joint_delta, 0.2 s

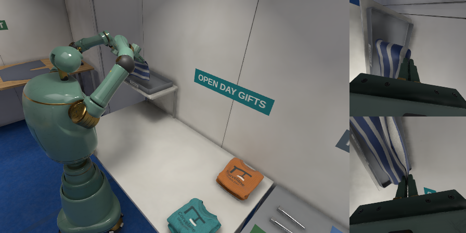R joints 138 3 -102 77 -120 90 -42, 569 37 526, 75 2 -66, 66 2 75, 5. L joints 124 44 -82 104 107 -108 6, 559 208 525, 75 3 -66, 66 3 75, 3. Torso joints 351. Base. Camera -166 -1104 997, 57 60 -56, 75 -66 5

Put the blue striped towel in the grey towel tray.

R483483491460485479500499 L472493512469449531456497
